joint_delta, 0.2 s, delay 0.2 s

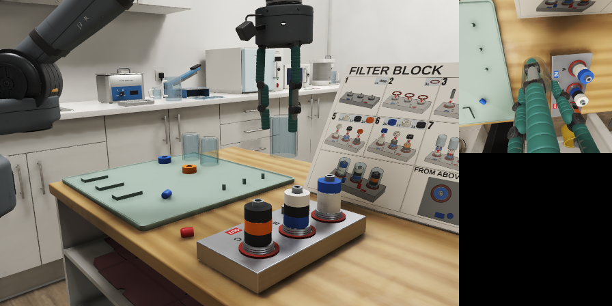R joints -16 52 41 53 -32 103 -108, 577 -222 165, 1 0 -100, 64 -77 1, 50. Torso joints 720. Base. Camera 40 -687 267, 64 74 -22, 75 -66 -2

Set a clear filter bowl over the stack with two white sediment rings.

R671402515420455594314494
